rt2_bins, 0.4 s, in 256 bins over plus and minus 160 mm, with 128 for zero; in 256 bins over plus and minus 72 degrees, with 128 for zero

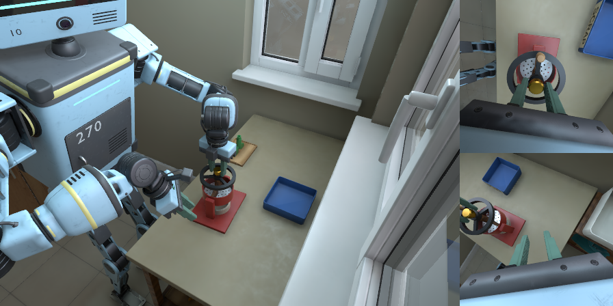R 482 -90 237, 39 36 -85, 67 -74 -1, 30. L 443 127 192, 0 0 -100, 100 -5 0, 33. Base. Camera 808 -501 877, -35 68 -64, 88 47 2

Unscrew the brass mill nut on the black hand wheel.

0 128 128 128 128 128 128 185 128 128 128 128 128 55 159 128 128 128
